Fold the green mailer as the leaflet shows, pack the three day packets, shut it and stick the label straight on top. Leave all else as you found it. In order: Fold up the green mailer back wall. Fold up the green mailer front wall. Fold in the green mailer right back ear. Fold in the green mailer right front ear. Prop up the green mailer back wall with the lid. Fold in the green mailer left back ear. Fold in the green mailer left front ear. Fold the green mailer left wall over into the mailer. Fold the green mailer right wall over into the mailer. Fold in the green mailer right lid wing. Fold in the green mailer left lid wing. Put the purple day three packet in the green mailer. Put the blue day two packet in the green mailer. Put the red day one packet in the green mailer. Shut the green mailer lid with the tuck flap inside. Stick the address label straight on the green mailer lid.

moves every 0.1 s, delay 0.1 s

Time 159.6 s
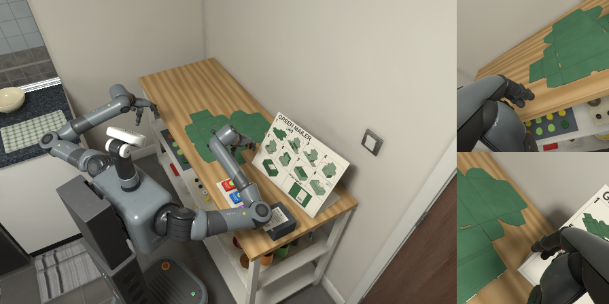C545 R508778530500600501568500573096t517487622i529606624m506607625r482607621e521764431 L391768582500600500432501427096t517513622i529394623m506393625r482393621e304751515

hold
R500498500 L500498500
R500494500e500494500 L500494500e500494500
R500487500e500487500 L500488500e500487500
R500481499e500481500 L500482499e500481500
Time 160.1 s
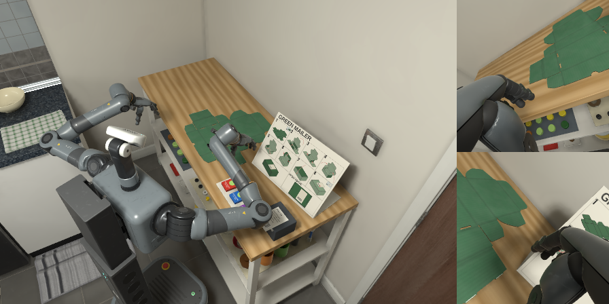C545 R508775530500600501568500573096t517487622i529606624m506607625r482607621e521761431 L391765582500600500432501427096t517513622i529394623m506393625r482393621e304748515

R500477499e500479500 L500477499e500479501
R500474500e500477501 L500474500e501478501
R500475500e500477501 L500475500e501478501
R500478500e500478500 L500478500e500478500
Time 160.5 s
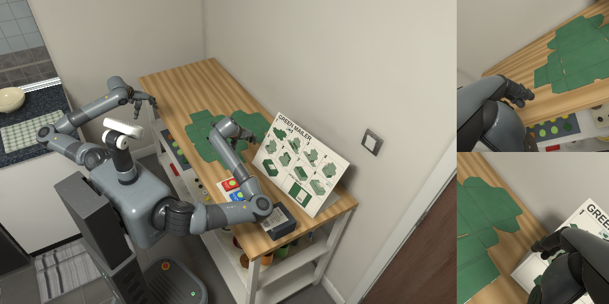C545 R508766530500600501568500573096t517487622i529606624m506607625r482607621e521754431 L391756581501600500432501427096t517513622i529394623m506393625r482393621e304741515

R500478500e500478500 L500477500e500478500
R500478500e500478500 L500477500e500478500
R500478500e500478500 L500478500e500478500
R500479500e500479500 L500479500e500478499
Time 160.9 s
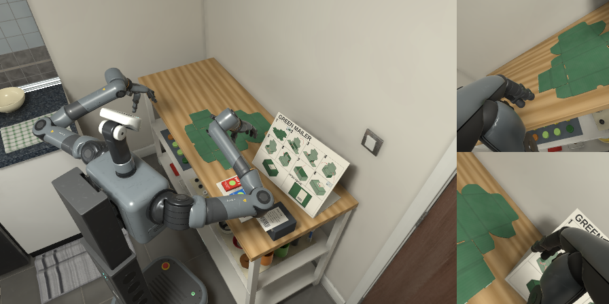C545 R508756530500600501568500573096t517487622i529606624m506607625r482607621e521744431 L391746582501600500432501427096t517513622i529394623m506393625r482393621e304731516

R500479500e500479500 L500480500e500479500
R500480500e500479500 L500480500e500480500
R500479500e500479500 L500479500e500479500
R500479499e500479500 L500479499e500479500
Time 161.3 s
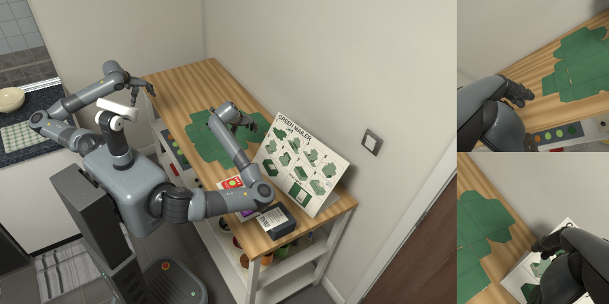C545 R508747530500600501568500573096t517487622i529606624m506607625r482607621e521735431 L391737582500600500432501427096t517513622i529394623m506393625r482393621e304722516

R500479499e500480499 L500480499e500479499
R500479500e500479500 L500479500e500479499
R500480500e500479500 L500480500e500479500
R500485500e500481498 L500484500e499480498
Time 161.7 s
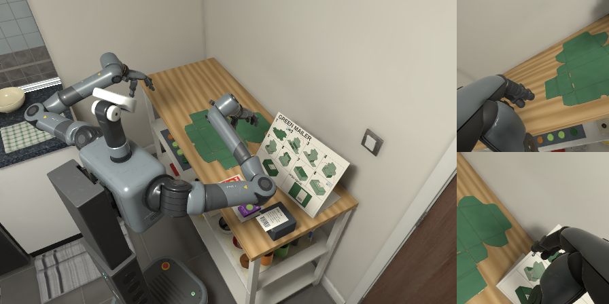C545 R508738530500600501568500573096t517487622i529606624m506607625r482607621e521726431 L391728581501600500432501427096t517513622i529394623m506393625r482393621e304713515

R500491500e500487498 L500491500e499486498
hold
hold
L500499500
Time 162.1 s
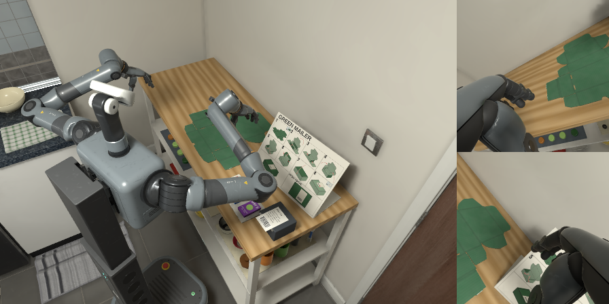C545 R508735530500600501568500573096t517487622i529606623m506607625r482607621e521721431 L391725581500600500432501427096t517513622i529394623m506393625r482393621e304707515

hold
hold
B500500501
B498500506
B496500515
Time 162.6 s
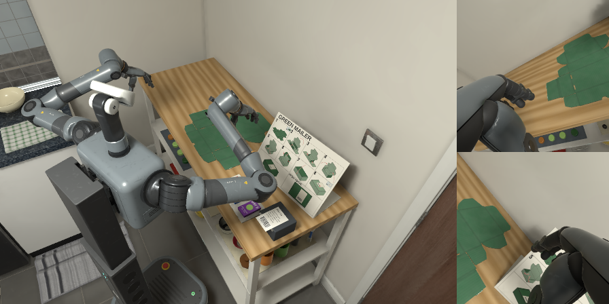C545 R507735530499600501568500573096t517487622i529606623m506607625r482607621e521721431 L391725581500600500432501427096t517513622i529394623m506393625r482393621e304707514

B494500526
L497499499 B492500536
R497499500 B490500544
B487499552
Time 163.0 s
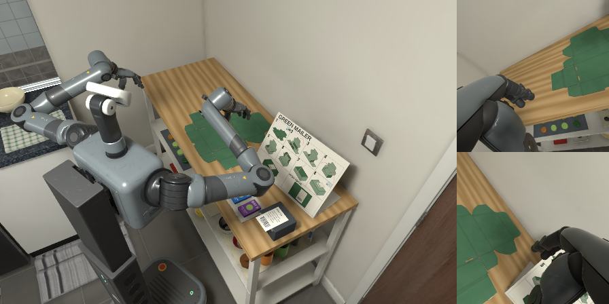C545 R497735536499600501562500579096t517487622i529606623m506607625r482607621e519721437 L377725578500600500438500422096t517513622i529394623m506393625r482393621e297707507

R499499500 B485499559
L499499499 B484499564
B483499569
R499499500 L499500499 B482499574
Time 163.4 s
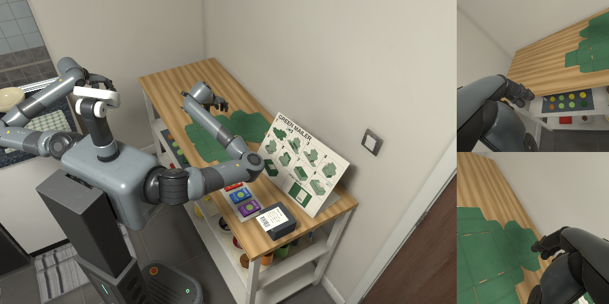C545 R469735549499600501544500590096t517487622i529606623m506607625r482607621e510721458 L342725565500600500455501411096t517513622i529394623m506393625r482393621e278707476

B481498579
B480498582
B480498583
B480498581
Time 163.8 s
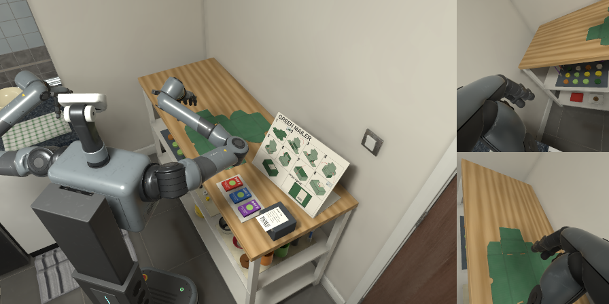C545 R433735556499600500521500598096t517487622i529606623m506607625r482607621e495721477 L306725541500600500478501402096t517513622i529394623m506393625r482393621e266708439

B480498580
L501499500 B480498578
B481498575
B483498571
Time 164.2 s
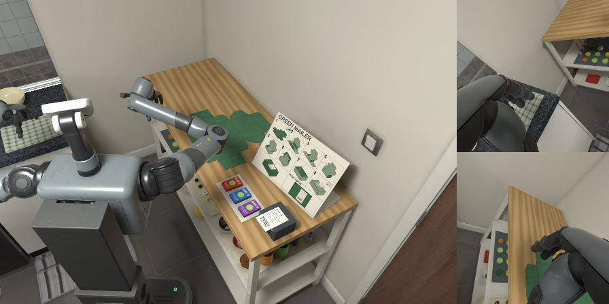C545 R402735554499600500501500600096t517487622i529606623m506607625r482607621e481721489 L281725513500600501499501400096t517513622i529394623m506393625r482393621e263708409

B484498565
B485499559
B487499552
R502500500 L502499501 B489499545
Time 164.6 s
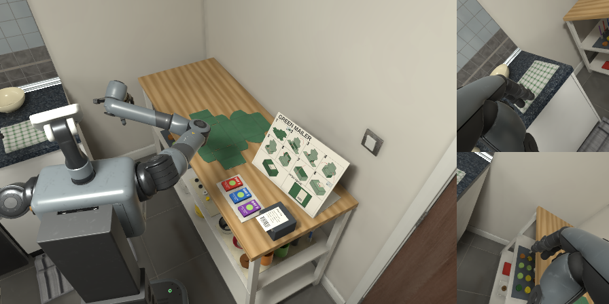C545 R374734547499600500481500598096t517487622i529606623m506607625r482607621e463721498 L263725483500600501518501402096t517513622i529394623m506393625r482393621e266708377

B491499538
R502501501 B493499529
L501500502 B496499519
B498499510
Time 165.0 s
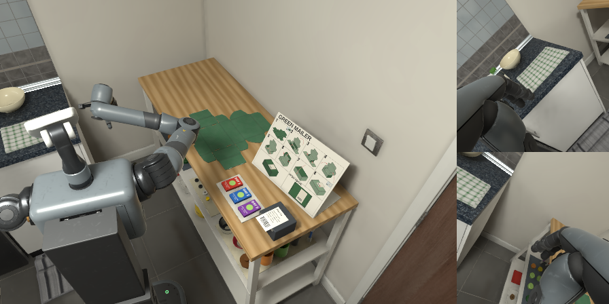C545 R360735541499600500471500596096t517487622i529606623m506607625r482607621e453721502 L256725466500600501529501404096t517513622i529394623m506393625r482393621e270708359

R501500502 B502499505
L501500502 B509499507
B519499513
B528500523
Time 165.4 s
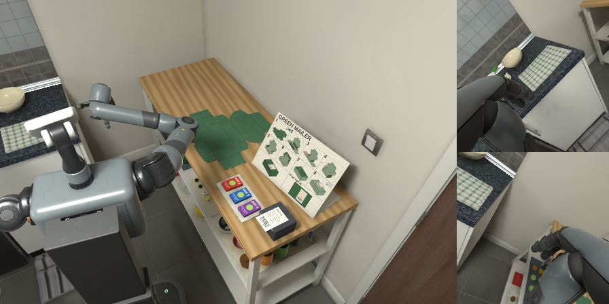C545 R358734542499600500470499595096t517487622i529606624m506607625r482607621e451721504 L256724466500600501530501405096t517513622i529394623m506393625r482393621e270707358

L498502503 B536501533
B544501539
B552502541
B558503545
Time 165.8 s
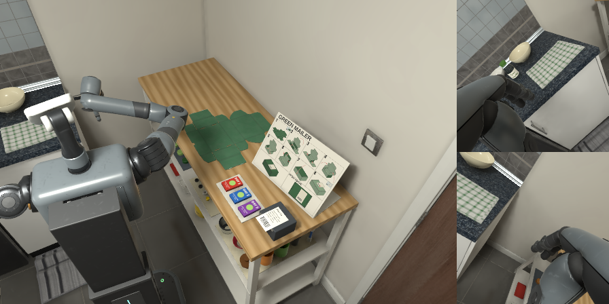C545 R338734557499600500461499592096t517487622i529606623m506607625r482607621e434721529 L243725472500600501538501408096t517513622i529394623m506393625r482393621e268708366

R499501501 B562503549
R498501501 L498501501 B566504549
B569504550
B570504550
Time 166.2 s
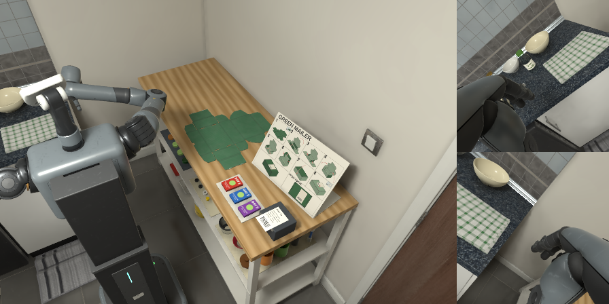C545 R311735573499600500450500587096t517487622i529606623m506607625r482607621e413721552 L227725477500600501549501413096t517513622i529394623m506393625r482393621e265708373

B570504548
B568504548
B566504546
B563504542
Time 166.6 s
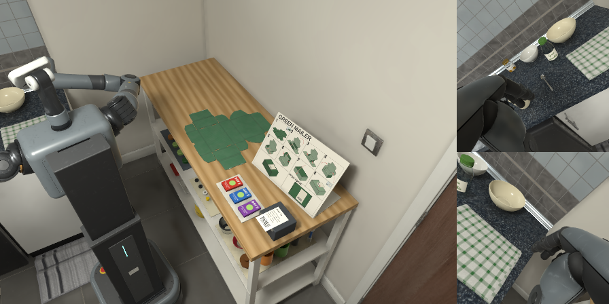C545 R271735589499600500437500578096t517487622i529606623m506607625r482607621e370721588 L203725481500600500563500422096t517513622i529394623m506393625r482393621e258708385

B558504537
B551503531
B544502525
B536502521
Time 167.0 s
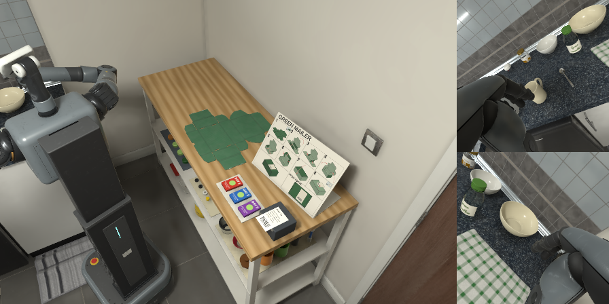C545 R245735596500600499430500571096t517487622i529606623m506607625r482607621e347721603 L188725481500600500570500429096t517513622i529394623m506393625r482393621e253708391

L503498499 B528502517
R503498499 B519502511
L502499499 B510501503
R503499499 B502501499
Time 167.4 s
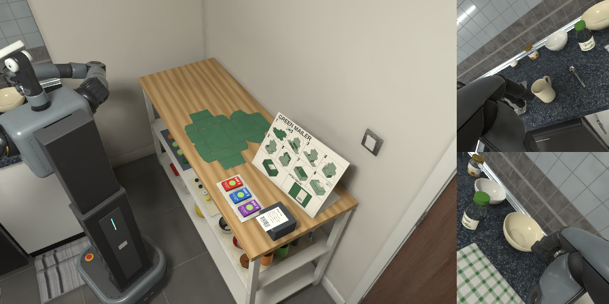C545 R232735599500600499426500568096t517487622i529606623m506607625r482607621e331721612 L181725482500600500573500432096t517513622i529394623m506393625r482393621e248707395

B500501495
B501501490
B502501484
B502501477
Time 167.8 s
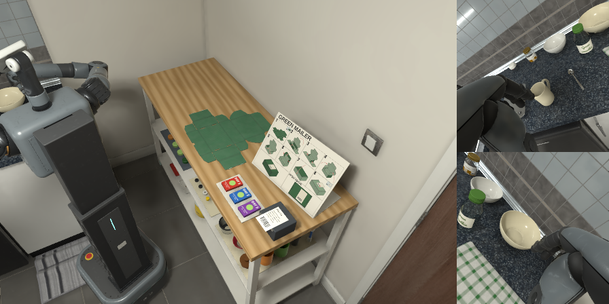C545 R236734602499600500428499570096t517487622i529606623m506607625r482607621e335721613 L181725487499600501571501430096t517513622i529394623m506393625r482393621e245707398

R499501502 B503501470
L501499502 B504501464
R503499501 B505501459
B505501454
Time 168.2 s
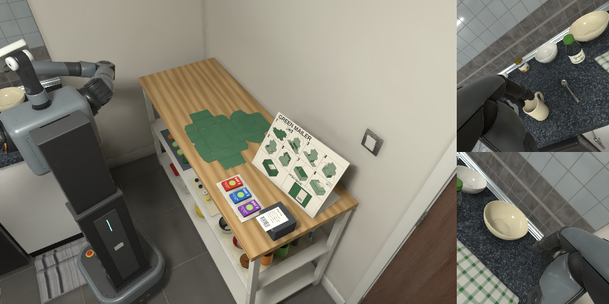C545 R247734612499600500436500577096t517487622i529606623m506607625r482607621e346721613 L180725503500600501564501423096t517513622i529394623m506393625r482393621e235707408

B506501448
B507501442
L500500501 B507501437
B507501433
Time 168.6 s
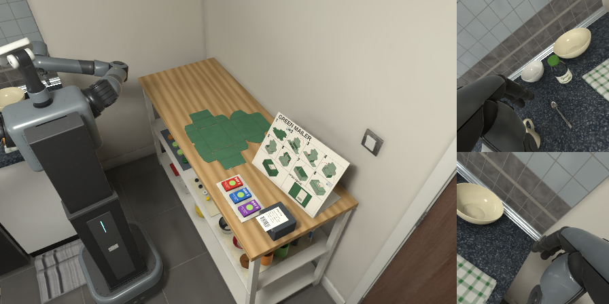C545 R265735626499600500449500586096t517487622i529606623m506607625r482607621e364721611 L182725529500600501551501414096t517513622i529394623m506393625r482393621e222707427

B508501429
R502500500 B509501425
B509501420
B509501416
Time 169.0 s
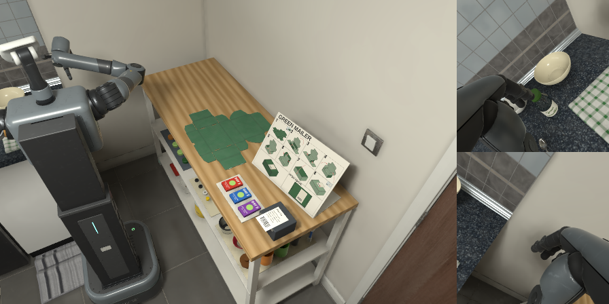C545 R293735639499600500468500595096t517487622i529606623m506607625r482607621e386721604 L192725562500600501532501405096t517513622i529394623m506393625r482393621e209707453

L501500501 B510501414
B510501412
B510501410
B510501408
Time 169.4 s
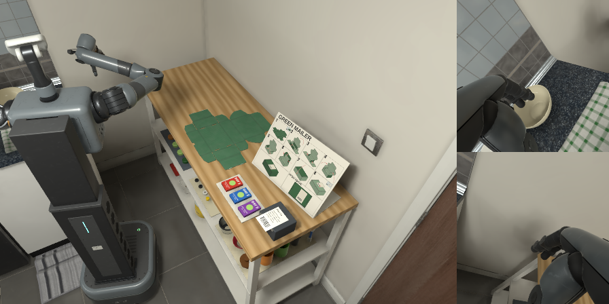C545 R328735647499600500492500600096t517487622i529606623m506607625r482607621e410721590 L211725597500600501508500400096t517513622i529394623m506393625r482393621e201707487

B511501407
B511501406
R501500500 B511501406
B511501406
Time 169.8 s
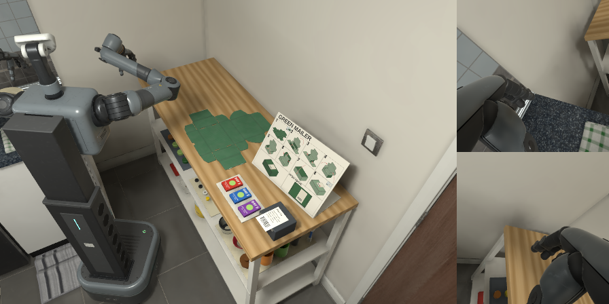C545 R361735647499600500514500599096t517487622i529606623m506607625r482607621e426721576 L236725624500600500486501401096t517513622i529394623m506393625r482393621e201707515

B511501406
B510501407
B510500409
B510501412
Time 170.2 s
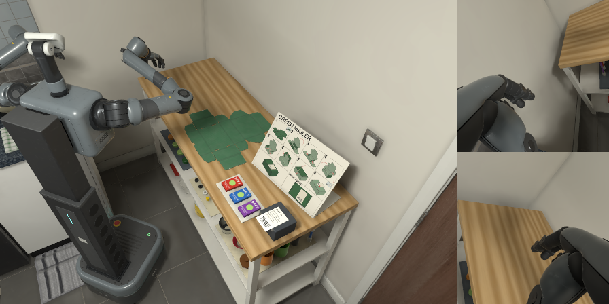C545 R402735635499600501542500591096t517487622i529606623m506607625r482607621e445721545 L275725649500600500458500409096t517513622i529394623m506393625r482393621e213707559

B510501415
B510501416
B510501419
B510501423
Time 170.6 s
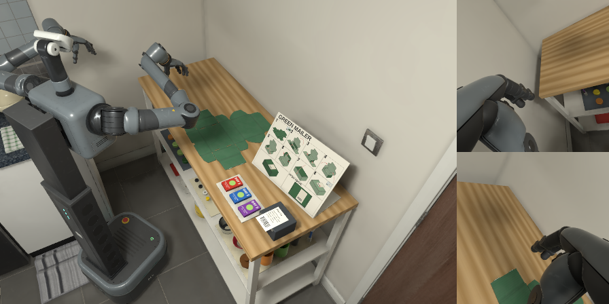C545 R431735618499600501562500579096t517487622i529606623m506607625r482607621e452721520 L311725660500600500438500421096t517513622i529394623m506393625r482393621e229707587

B509501428
R499499500 B509501433
B508501438
B508501443
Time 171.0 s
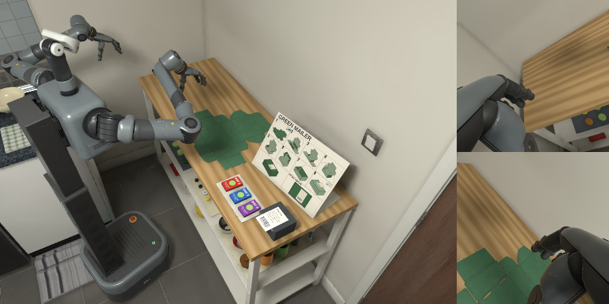C545 R452735599500600501575500566096t517487622i529606623m506607625r482607621e454721499 L342725663500600500424500435096t517513622i529394623m506393625r482393621e248707607

L499500500 B507501448
R500500500 B507502454
L499500500 B506502459
B505502465
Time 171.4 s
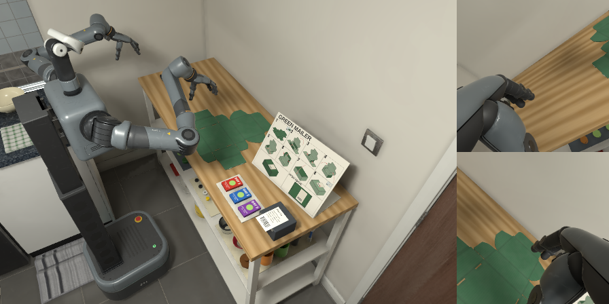C545 R464735583500600501584500555096t517487622i529606623m506607625r482607621e453721484 L364725662500600500416500445096t517513622i529394623m506393625r482393621e263707619

L498500500 B504502471
R499499501 B503502478
B502502485
R498500501 L499499500 B502502492
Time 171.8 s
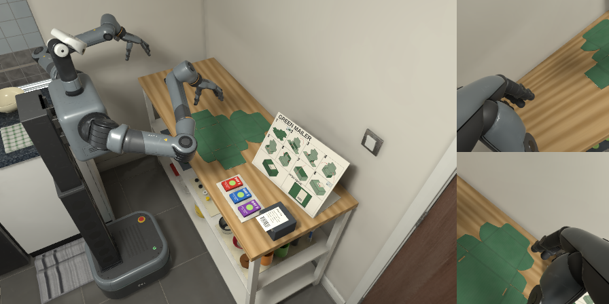C545 R470735575500600501587500549096t517487622i529606623m506607625r482607621e451721477 L375725660500600500412500452096t517513622i529394623m506393625r482393621e271707624

hold
L499500500
hold
hold
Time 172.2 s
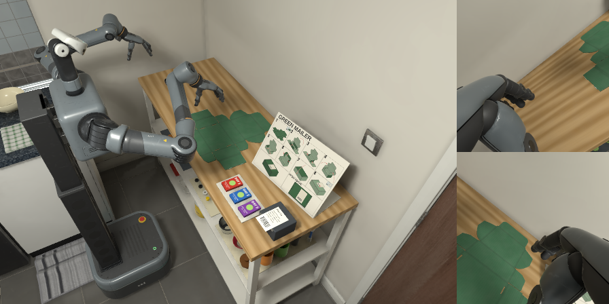C545 R470735574500600501588500548096t517487622i529606623m506607625r482607621e451721476 L376725660501600500412501452096t517513622i529394623m506393625r482393621e272707624

hold
hold
B500500500
Lt507496502i500497499m500499500
Lt537474501i501488494m500491498r500496499
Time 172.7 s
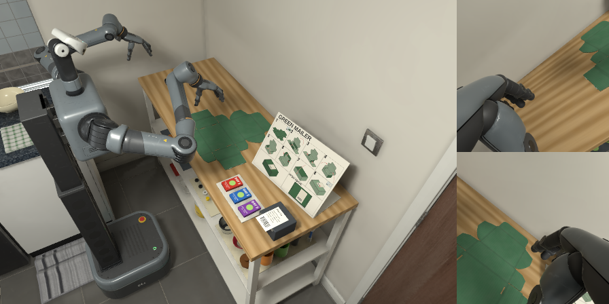C545 R470735574500600501588500548096t517487622i529606623m506607625r482607621e451721477 L375725660501600500412501452096t518512622i529393623m506393625r482393621e272708624

Lt558443488i503473483m500475493r499487495
Lt550419467i504469477m500462483r497473485
Lt511413454i503477481m500470484r497470480
Lt482436463m500481485
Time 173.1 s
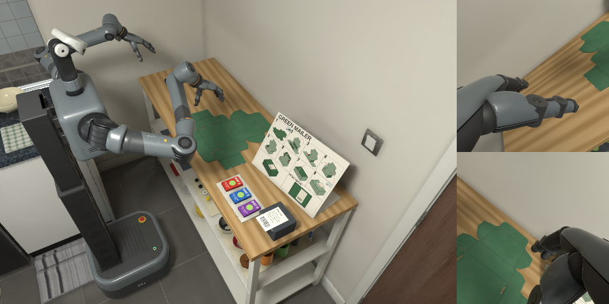C545 R470735574500600501588500548096t517487622i529606623m506607625r482607621e451721477 L375725660501600500412501452054t583431593i532365605m506356610r479367608e272707624

Lt481470483i501494494m500491491
Lt488491497m500497497r500498498
Lt495504507i499505504m500523516r501512510
Lt491511514i498513511m500580519r506559521
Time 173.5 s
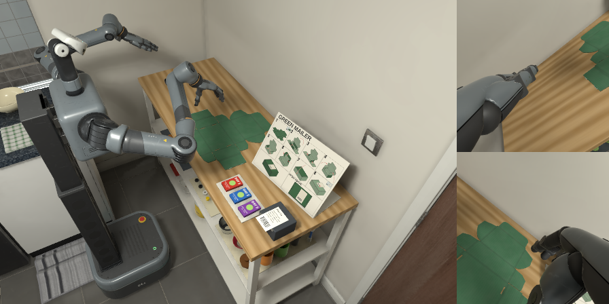C545 R470735574500600501588500548096t517487622i529606623m506607625r482607621e451721477 L375725660501600500412501452027t562401578i533362602m506354608r479361603e272707624

Lt483517516i497526518m500606480r509597492
Lt477518511i498520513m500580444r507585450
Lt483511505i499514507m500532446r503542440
Li499507503
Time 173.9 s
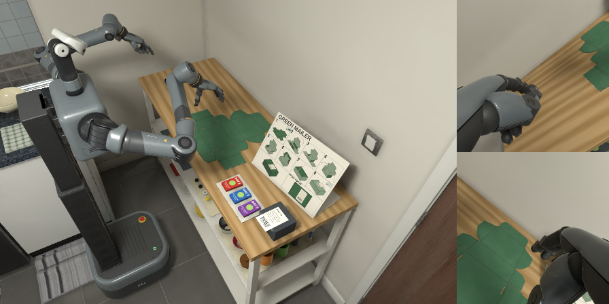C545 R470735574500600501588500548096t517487622i529606623m506607625r482607621e451721477 L375725660501600500412501452000t539420594i530387619m506460572r487463570e272707624

Lt497503501m500499493
Lt498502501
Rt507504502i500503499m500501500 Lt499502502m500500499
Rt537526501i501512494m500509498r500504499 Lt499501500
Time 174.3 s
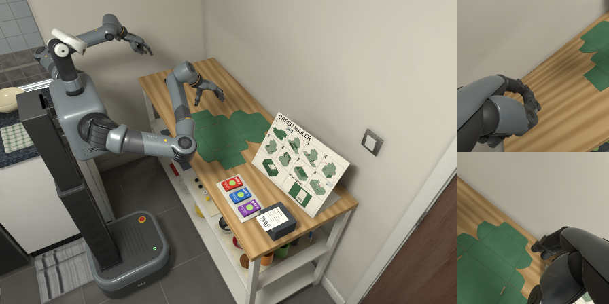C545 R470735574500600501588500548096t518488622i529607623m506607625r482607621e451721477 L375725660501600500412501452000t536423595i530390621m506459565r487462559e272708624

Rt558557488i503527483m500525493r499513495
Rt550581467i504531476m500533487r497527485
Rt511587454i503523481m500529484r497530480
Rt482564463m500521484
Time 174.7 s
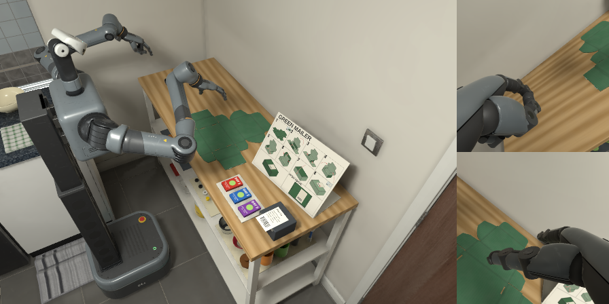C545 R470735574500600501588500548052t583569593i532635605m506641612r479633608e451721477 L375725660501600500412501452000t535423594i529390621m506460565r487462559e272707624

Rt481530483i501506494m500509491
Rt488509497i500504496m500501499r500503497
Rt497495508i499495504m500469519r501489509
Rt491489514i498487511m500416513r505446521
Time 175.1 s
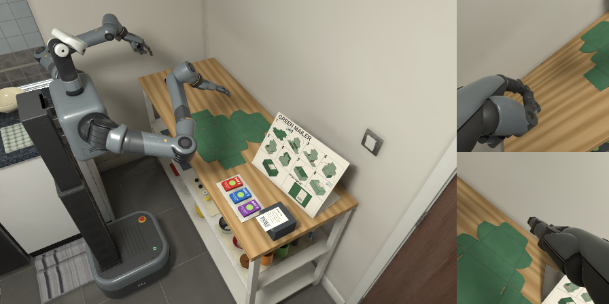C545 R470735574500600501588500548025t562599578i533638602m506642611r479640602e451721477 L375725660501600500412501452000t535423594i530390621m506460565r487462559e272707624

Rt482483516i497474518m500397471r509405497
Rt476483511i498480513m500427445r507414454
Rt483488505i499486507m500474453r503453441
Rt492495501i499493503m500497481
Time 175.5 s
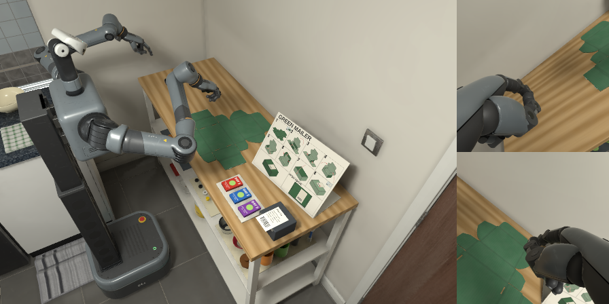C545 R470735574500600501588500548000t539580594i530613619m506539573r487538573e451721477 L375725660501600500412501452000t535423594i530390621m506460565r487462559e272707624

Rt497497502m500500493
Rt498498502m500501495r500500496
Rt498499500 L500500501
L499501504500499499500
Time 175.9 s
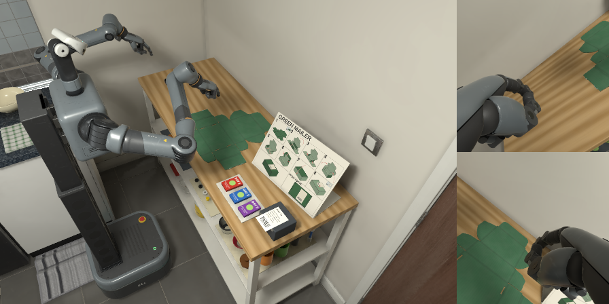C545 R470735574500600501588500548000t536577595i529610621m506540565r487537560e451721477 L375725660501600500412501452000t535423594i530390621m506460565r487462559e272707624

L499504509499497498500e501508500
L498508515499495497500e503515501
L499512521498494496500e503519501
L500517525497493495500e505525501
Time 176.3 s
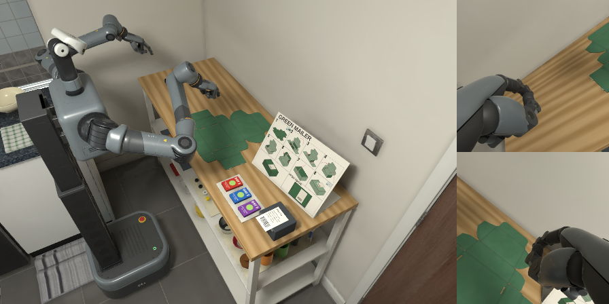C545 R470735574500600501588500548000t535578595i529610621m506540565r487537560e451721477 L375728666505600498416503446000t535423594i529390621m506460565r487462559e273713624

L502522527497492495500e509529502
L505529527497492495500e511533501
L511535525496492495500e517536502
L519541521495493495500e523538503
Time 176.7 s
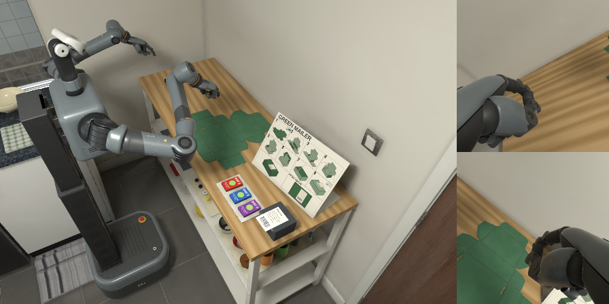C545 R470734574500600501588500548000t535578595i529610621m506540565r487537560e451721477 L378740678513599493423506437000t535423594i529390621m506460565r487462559e278726625

L529547515495495496500e529539504
L539550508496498498500e536539504
L549550498497500499500e542536504
L558548488498502500500e546533503
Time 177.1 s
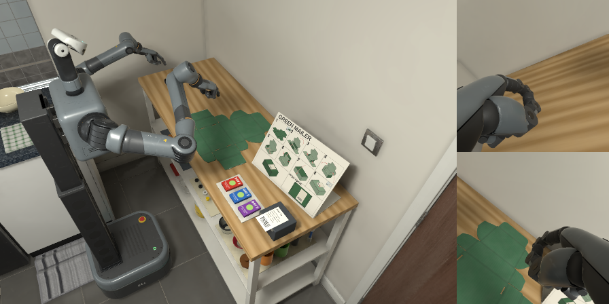C545 R470735575500600501588500548000t535578595i529610621m506540565r487537560e451721477 L394761681516598487426503433000t535423594i529390621m506460565r487462559e293742627

L565543478500505501500e550529502
L570536469502508501500e552523500
L572529462503509501500e553517499
L570522458505510501500e552513498
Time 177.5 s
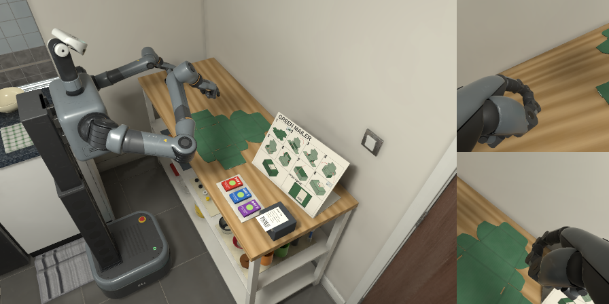C545 R470735574500600501588500548000t535578595i529610621m506540565r487537560e451721476 L423777669512598486419502441000t535423594i529390621m506460565r487462559e316752628

L566515456507511501500e549508497
L560509455508511501500
L551504458508510501500
L542501462508509500500
